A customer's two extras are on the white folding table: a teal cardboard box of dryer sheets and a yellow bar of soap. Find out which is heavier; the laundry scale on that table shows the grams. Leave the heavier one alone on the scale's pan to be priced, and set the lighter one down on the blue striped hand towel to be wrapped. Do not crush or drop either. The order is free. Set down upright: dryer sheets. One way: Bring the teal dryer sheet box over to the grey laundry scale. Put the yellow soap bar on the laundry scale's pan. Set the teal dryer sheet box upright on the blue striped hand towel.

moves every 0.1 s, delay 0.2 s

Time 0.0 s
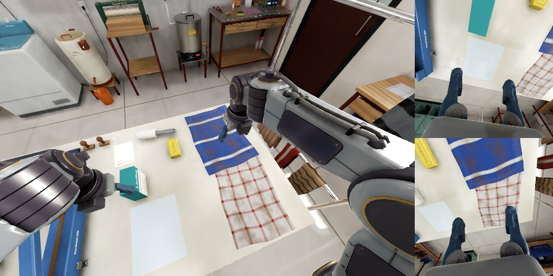C557 R520597316500600500594500533072e548534255 L436603269500600500594500533072e427537212

hold
B503502500
B511508500
B521515500
B532523500
B540529500
B546533500
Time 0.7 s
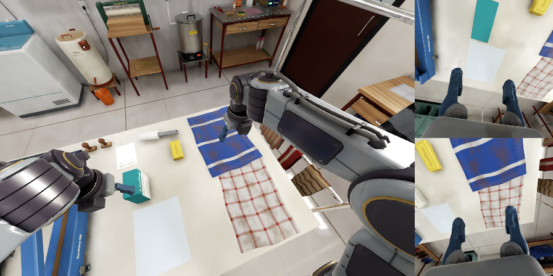C557 R520597316500600500594500533072e550534254 L436603269500600500594500533072e429537211

B549535500
B550536500
B549535500
B545532501
B539527501
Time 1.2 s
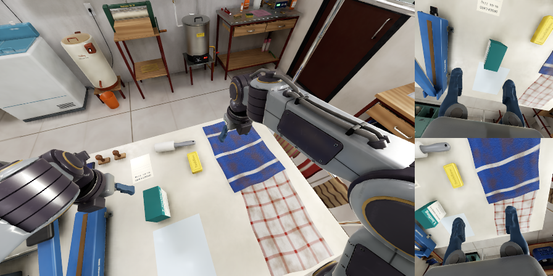C557 R520597316500600500594500533072e551534253 L436603269500600500594500533072e430537210

B531522500
B521515500
B510508500
hold
hold
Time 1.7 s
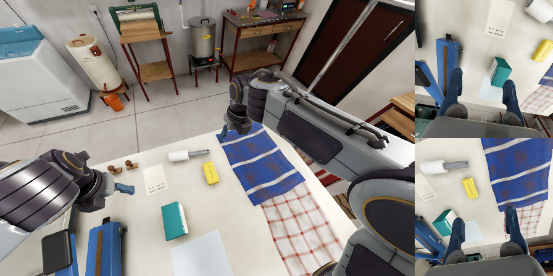C557 R520597316500600500594500533072e548534255 L435603270500600500594500533072e427537212

hold
hold
R499502500 L501501500
R496512498 L507505497
R491526497 L515510494
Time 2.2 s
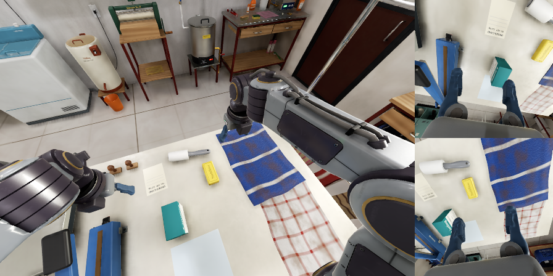C557 R520597316500600500594500533072e548534255 L436603269500600500594500533072e427537212

R486543495 L526517490
R481557493 L535522487
R479565492 L542527484
R477568491 L545529483
R477570491 L545532482
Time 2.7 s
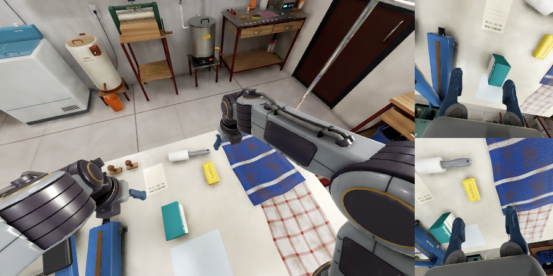C557 R516612314500600499594500533072e546537258 L444608266500600500594500533072e426538212

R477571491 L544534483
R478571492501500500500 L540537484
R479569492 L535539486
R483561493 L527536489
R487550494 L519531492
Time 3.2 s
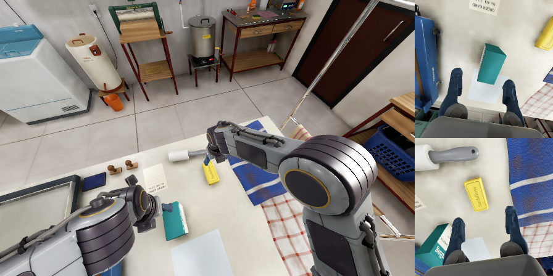C557 R507639311500600499594500533072e538547267 L461622260499600500594501533072e426541218

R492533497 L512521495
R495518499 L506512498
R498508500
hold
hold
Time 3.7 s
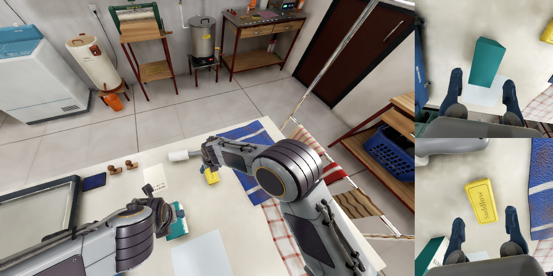C557 R502655309500600500594500533072e532558272 L467631257500600500594500533072e429545225

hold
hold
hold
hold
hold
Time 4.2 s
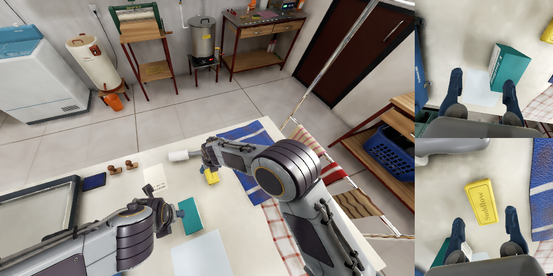C557 R502656309500600500594500533072e532559273 L467632257500600500594500533072e429545226

hold
L510500502500498500500
L521499505500497500500
L535499509500495500500
L543499511500495500500
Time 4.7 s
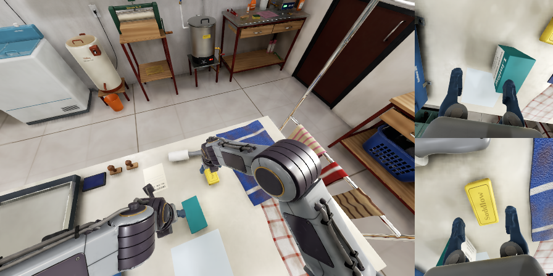C557 R502656309500600500594500533072e532558273 L469632258500600500594500534072e429545226

L542499510500495500500
L534500508500495500500e525505515
L522500505
L512500503
hold
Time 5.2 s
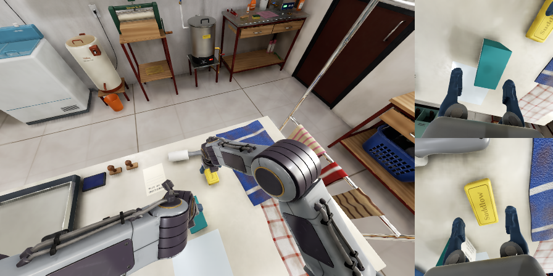C557 R502656309500600500594500533072e532559273 L483632261499600500591501540072e441546232

hold
hold
hold
L504500503501499499500
L506499506
L506499506
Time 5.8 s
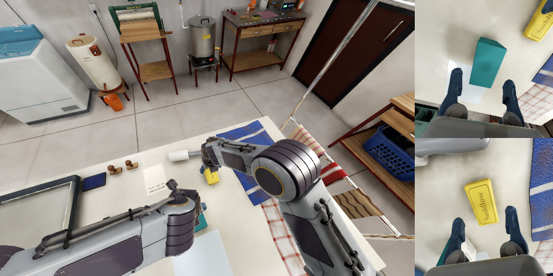C557 R502656309500600500594500533072e532559273 L485632262500600500591500541072e443547234

hold
hold
hold
hold
R500507499 L500508499
R500515498 L500515497
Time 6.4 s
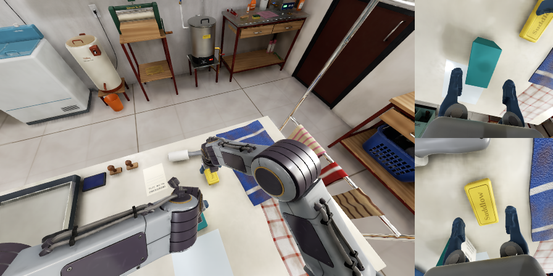C557 R502656309500600500594500533072e532559273 L487631264500600501591499542072e444547234

R500523498 L499524496499501500500
R500528499 L499528497
R501527499 L499528498
R501523499 L500524499
R500515499 L500516499
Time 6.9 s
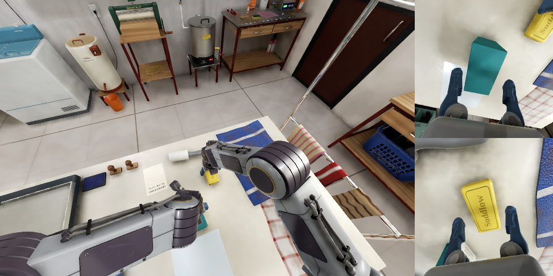C557 R502663309500600500595500533072e531563274 L487639263500600500591500542072e445550237

R500508500
L500503500
R500501500500500500481 L500501500500500500486
hold
hold
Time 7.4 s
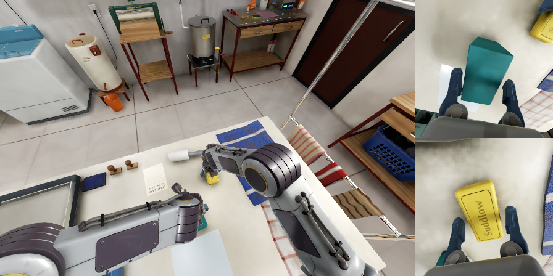C557 R502668309500600500595500533072e529567276 L487644262500600500591500541072e445553240

hold
hold
L500500500500500500496
R500500500500500500496
hold
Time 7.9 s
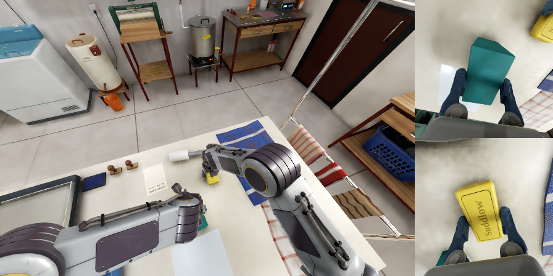C557 R502668309500600500595500533055e529567276 L487644262500600500591500541059e445553240

hold
hold
R500492500 L501489500500499500500
R500483500 L500476500500497500500
R500470501 L496458502500492500500
R500460500 L489448504500487500500
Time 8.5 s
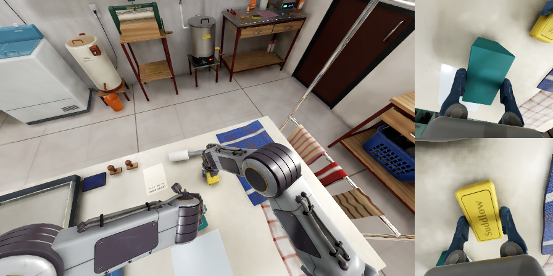C557 R502667309500600500595500533055e529567276 L487642262500600500591500542059e445553239

R498451498 L473448508500483500500
R495446494 L457456512500481500500
R490444489 L442468515500480500500
R486445484500500500500 L433478518500480501500e466498479
R482448479 L429485518500480501500e468502482
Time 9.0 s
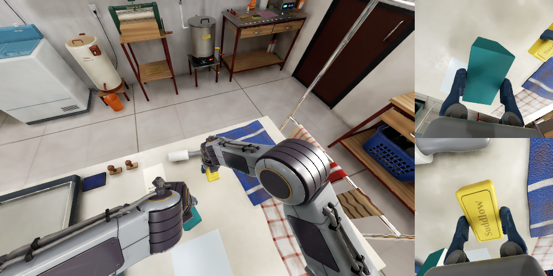C557 R502652308500600500594500533054e532556271 L480626264501600500583500556059e439545230

R480450475 L428488519500480501500
R478452473 L427489519500480501500
R477453472 L427490519501480501500
R478457473 L429490518501480501500
R480462476 L433491517501480501500
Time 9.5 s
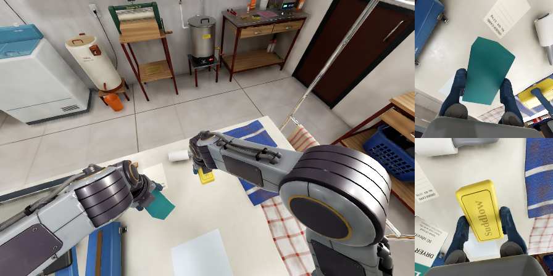C557 R494629299500600501594500533054e534543260 L450618273501600500562500578059e427544223

R483469481 L444492514500480501500
R487476485 L457494511500481501500
R492485491 L473496507500486501500
hold
hold
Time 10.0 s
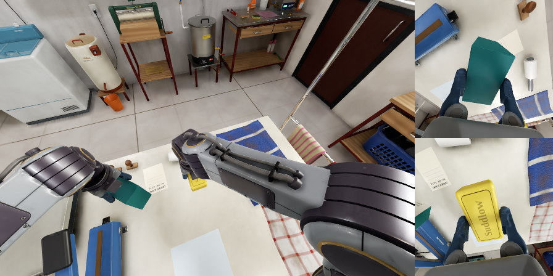C557 R488617291500600500594500533054e535538252 L429615278500600500542500591059e423546222

hold
hold
hold
B500501500
B501507500
B503515500
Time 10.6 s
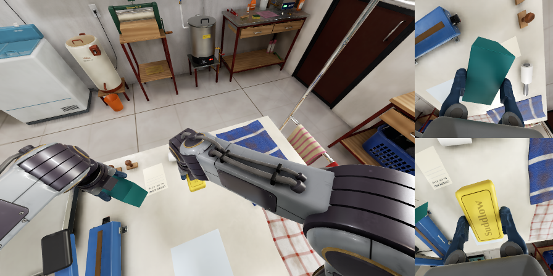C557 R487615290500600500594500533054e535537252 L426615279500600500535500594059e423546222

B505523500
B506530500
B507537500
B508544500
B510550500
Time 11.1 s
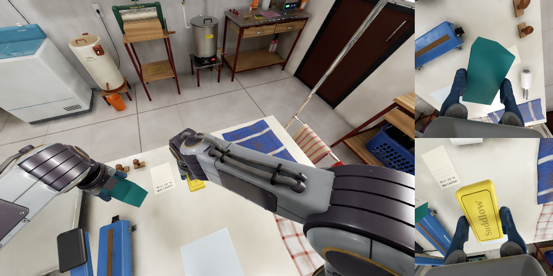C557 R487615290500600500594500533054e537537252 L426615279500600500535500594059e425546223

B511555500
B511559501
B512563501
B513566500
B513567500
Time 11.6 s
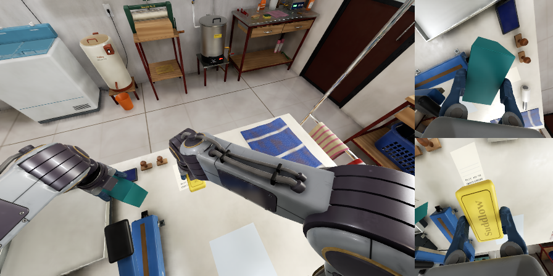C557 R487615290500600500594500533054e538537252 L426615279500600500535500594059e427546223

B513568500
B513569500
B514568500
B513567500
B512564500
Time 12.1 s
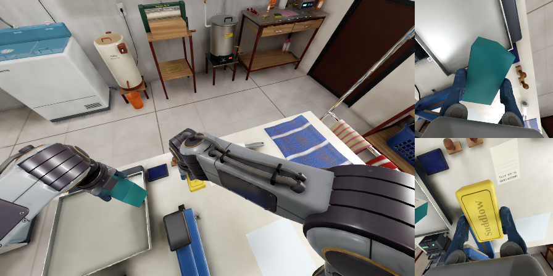C557 R487615290500600500594500533054e535537252 L426615279500600500535500594059e423546222

B512561500
B511556501
B510551501
B509546500
B508540500
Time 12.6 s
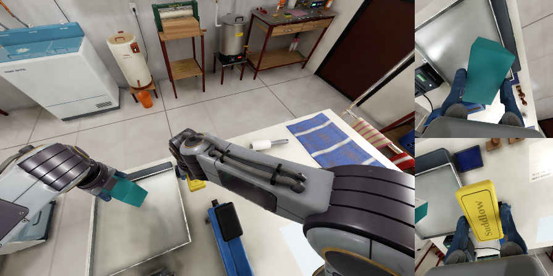C557 R487615290500600500594500533054e535537251 L426615279500600500535500594059e423546222

B507533500
B505526500
B503519500
R501499500500500501500 B502511500
hold
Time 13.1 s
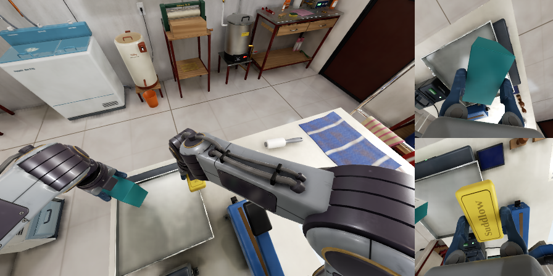C557 R487615290500600500594500533054e536537252 L426615279500600500535500594059e424546223

hold
hold
hold
hold
hold
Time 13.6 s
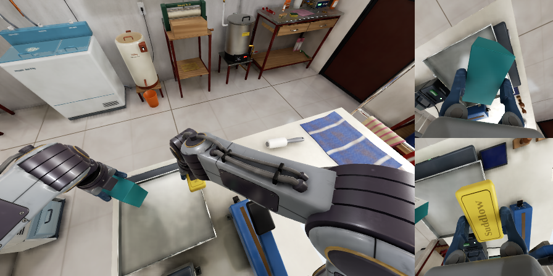C557 R487615290499600500594501533054e535537252 L426615279500600500535500594059e423546222

L507503495500497500500
L515509489500495500500
L524517482500493500500
L529524479500492500500
L524529482500492499500
L516530488500493499500
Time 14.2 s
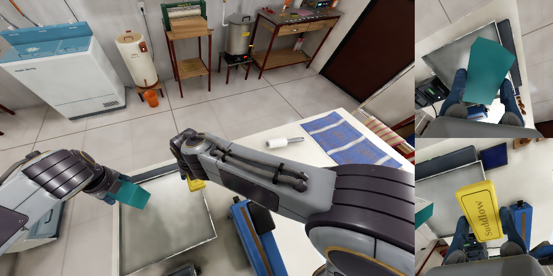C557 R487615290499600500594501533054e535537252 L429617276499600500531500595059e421547221

L508526494
L503520498500498499513
L501512500
hold
hold
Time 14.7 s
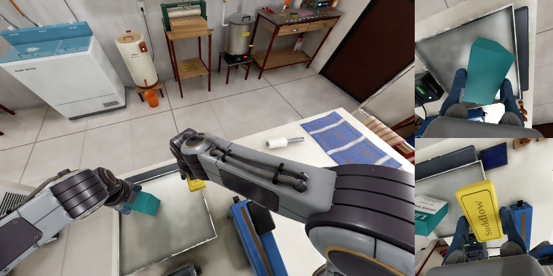C557 R487615290499600500594501533054e535537252 L436627272500600500523500597059e417551221

hold
hold
hold
hold
R497502497 L500489500
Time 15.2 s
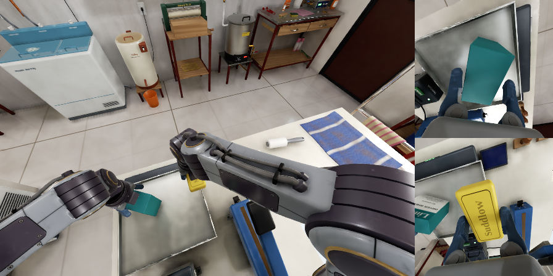C557 R487615290499600500594501533054e535537252 L436630272500600500523500597072e417552222

R493505493 L500479503500499500500
R487509488 L499472517500495501500
R483512485 L498473533500490500500
R480515482 L498480549500484500500
R478518480 L497489558500479500500
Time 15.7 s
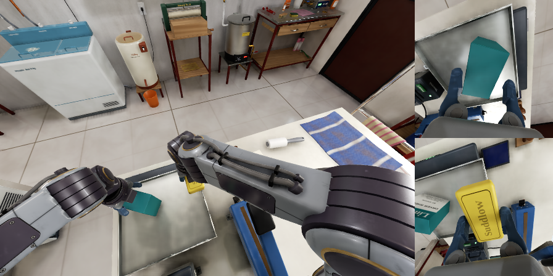C557 R485616288499600500594501533054e534538252 L436625273500600500522500598072e418549221

R478522480 L497496563500477500500
R480527481e483515506 L496501564500475501500
R484531485e484517509 L496510564501475501500
R488535489e486519513 L498519560502476501500
R493537493500500500500e487520515 L502532547502477501500
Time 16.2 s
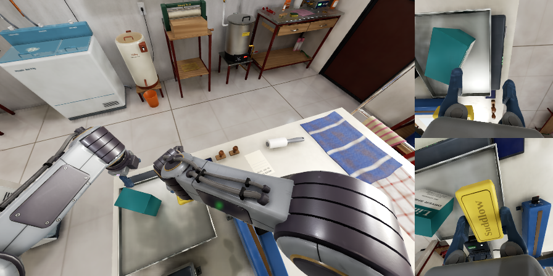C557 R477624281500600500594500533054e528541252 L434620294501600498494502600072e436554238

R496537496e489520515 L503545532502478502500
R498534498e491520515 L502555518501477501500
R500530499e493519515 L500559510501476501500
R500524499e495517513 L499553505501475501500
R500518500e497513510 L499542502501476501500
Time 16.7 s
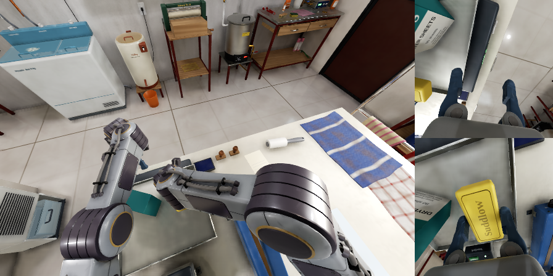C557 R473639278500600500594500533054e523549257 L434633311500600499462501592072e450579251

R500511500 L499527501501483500500
hold
hold
hold
hold
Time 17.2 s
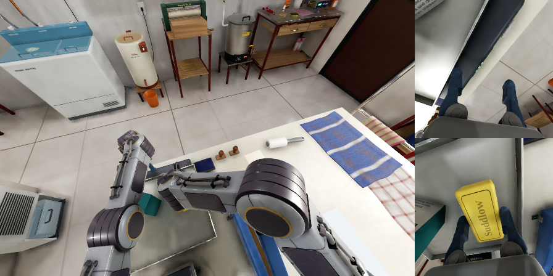C557 R473646278500600500595500533054e521554261 L434648313500600500438500579072e450591252

hold
R500509500500501499500
R500518500
R500522500e495517509
R500519500500500500518e497516510
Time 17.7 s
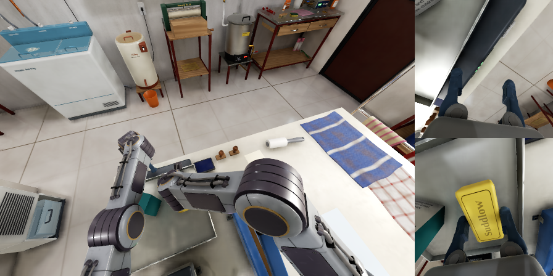C557 R473647278500600500595500533054e521555261 L433648313500600500437500578072e450591252

R500512500
hold
hold
hold
hold
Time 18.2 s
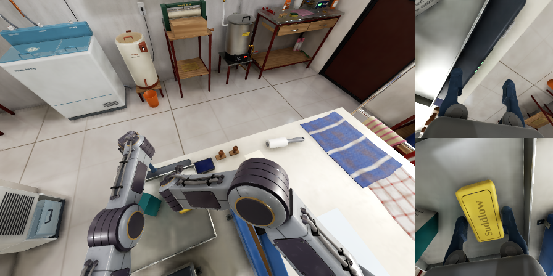C557 R473653278501600500595500532065e519560264 L433648313500600500437500578072e450591252

hold
hold
R500489500
R500477500
R500467500
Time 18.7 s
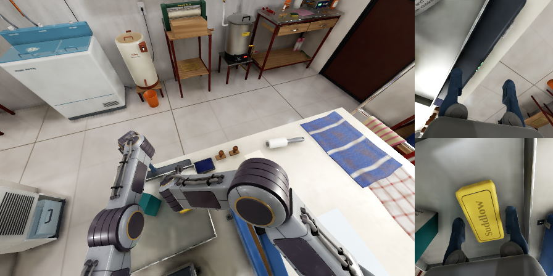C557 R473653278500600500595500532072e519560264 L433648313500600500437500578072e450591252

R500464500
R501473500
hold
R500494500
hold
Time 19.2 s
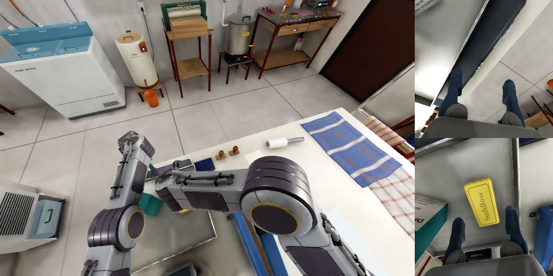C557 R473642278500600500595500532072e523553262 L433648313500600500437500578072e450591252

hold
hold
R500488500 L500491500500506500500
R500474500 L500480500500512500500
R501456501 L500465501500517500500
R504445501 L500454500500519500500
